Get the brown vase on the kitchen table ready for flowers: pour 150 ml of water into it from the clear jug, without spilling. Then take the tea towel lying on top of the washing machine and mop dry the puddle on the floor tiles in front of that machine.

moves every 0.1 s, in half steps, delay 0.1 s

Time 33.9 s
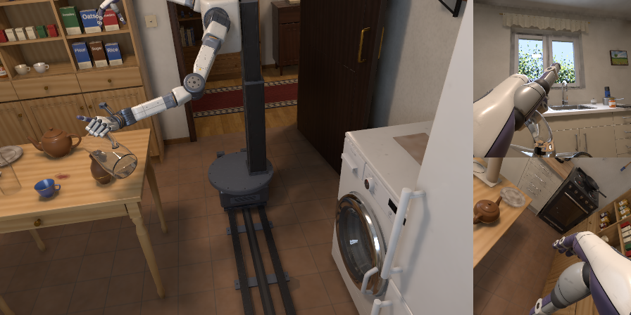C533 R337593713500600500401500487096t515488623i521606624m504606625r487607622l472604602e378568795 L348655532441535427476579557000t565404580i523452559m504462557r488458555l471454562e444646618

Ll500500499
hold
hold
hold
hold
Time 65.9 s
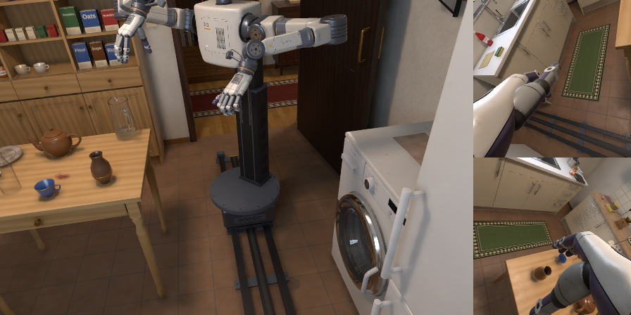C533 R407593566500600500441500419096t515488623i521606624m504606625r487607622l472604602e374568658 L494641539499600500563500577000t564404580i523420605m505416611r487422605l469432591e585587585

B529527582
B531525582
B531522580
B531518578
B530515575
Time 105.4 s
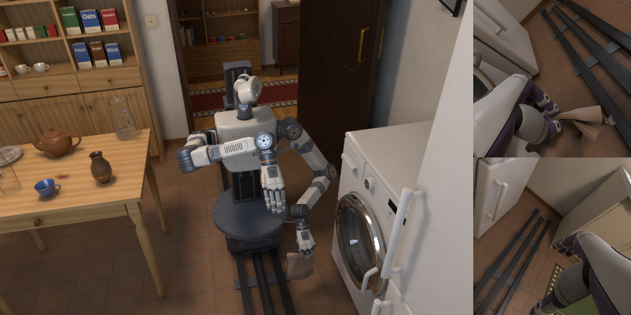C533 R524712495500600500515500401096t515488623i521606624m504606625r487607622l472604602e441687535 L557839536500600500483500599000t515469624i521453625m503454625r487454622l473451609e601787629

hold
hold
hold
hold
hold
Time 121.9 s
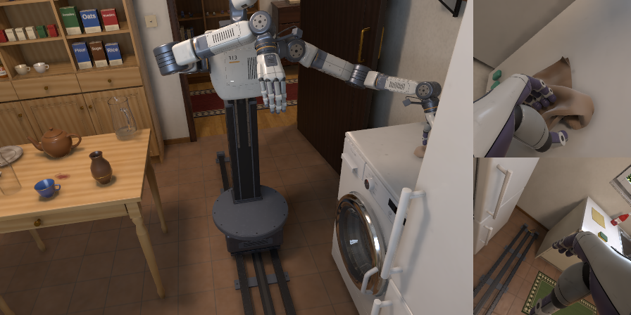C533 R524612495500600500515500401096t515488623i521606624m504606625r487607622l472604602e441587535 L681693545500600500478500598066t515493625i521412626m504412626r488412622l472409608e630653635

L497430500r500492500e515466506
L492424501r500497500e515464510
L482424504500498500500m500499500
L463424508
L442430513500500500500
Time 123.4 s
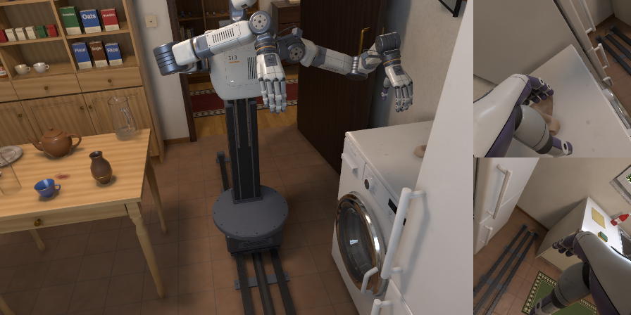C533 R524612495500600500515500401096t515488623i521606624m504606625r487607622l472604602e441587535 L634648554501600500478501597083t515502624i521404625m504404626r488404622l473405607e632648644

L478486504
L492496501
hold
L500500500500500500500
hold
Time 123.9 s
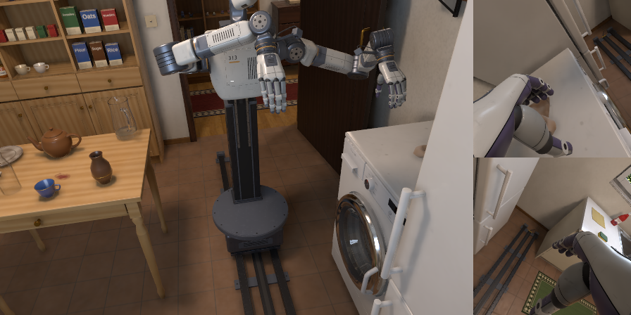C533 R524612495500600500515500401096t515488623i521606624m504606625r487607622l472604602e441587535 L631646555500600500478500598083t515502624i521404625m504404626r488404622l473405607e632647644

hold
hold
hold
hold
hold
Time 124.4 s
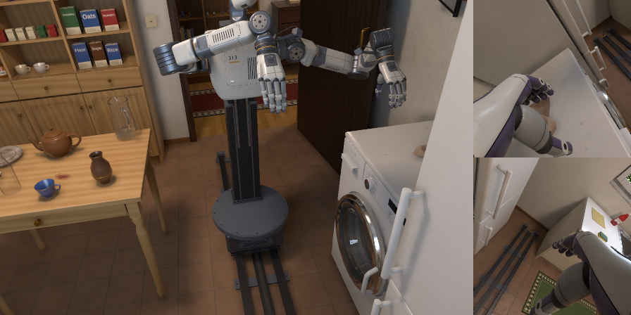C533 R524612495500600500515500401096t515488623i521606624m504606625r487607622l472604602e441587535 L631646555500600500478500598083t515502624i521404625m504404626r488404622l473405607e632647644

hold
hold
hold
hold
hold
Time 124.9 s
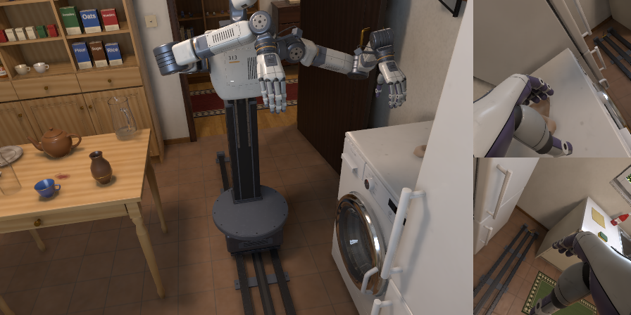C533 R524612495500600500515500401096t515488623i521606624m504606625r487607622l472604602e441587535 L631646555500600500478500598083t515502624i521404625m504404626r488404622l473405607e632647644

hold
hold
hold
hold
hold
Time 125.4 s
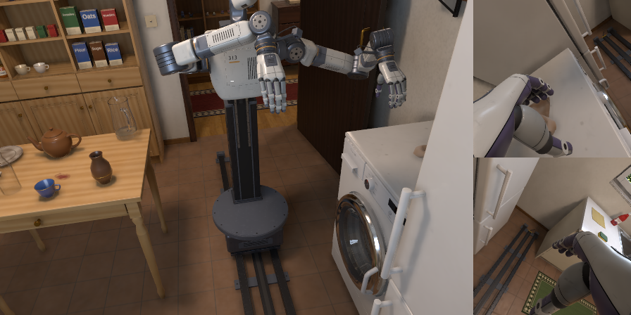C533 R524612495500600500515500401096t515488623i521606624m504606625r487607622l472604602e441587535 L631646555500600500478500598083t515502624i521404625m504404626r488404622l473405607e632647644

done
